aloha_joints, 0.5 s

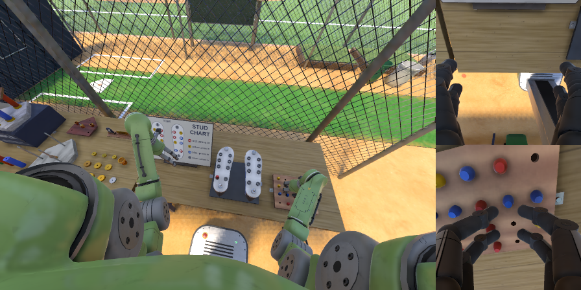R joints 26 -7 18 81 151 102 41, 432 -358 68, 13 -1 -99, 16 99 1, 24, tips 18 -20 146, 18 20 147, -18 20 147, -18 -20 146. L joints 26 -31 77 70 68 -158 133, 397 351 286, 0 0 -100, 0 -100 0, 126, tips 18 74 147, 18 -74 147, -18 -74 147, -18 74 147. Torso joints 822. Base. Camera 103 12 917, 56 10 -82, 18 -98 0
[0.452, -0.537, 1.350, 1.219, 1.195, -2.753, 2.313, 1.00, 0.018, 0.074, 0.147, 0.018, -0.074, 0.147, -0.018, -0.074, 0.147, -0.018, 0.074, 0.147, 0.458, -0.117, 0.312, 1.412, 2.630, 1.788, 0.714, 0.19, 0.018, -0.020, 0.146, 0.018, 0.020, 0.147, -0.018, 0.020, 0.147, -0.018, -0.020, 0.146, 0.822, 0.000, 0.000, 0.000]

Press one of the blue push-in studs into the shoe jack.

[0.452, -0.536, 1.350, 1.218, 1.195, -2.753, 2.314, 1.00, 0.018, 0.074, 0.147, 0.018, -0.074, 0.147, -0.018, -0.074, 0.147, -0.018, 0.074, 0.147, 0.455, -0.108, 0.297, 1.400, 2.642, 1.755, 0.732, 0.19, 0.018, -0.019, 0.146, 0.018, 0.020, 0.146, -0.018, 0.019, 0.146, -0.018, -0.019, 0.146, 0.822, 0.000, 0.000, 0.000]
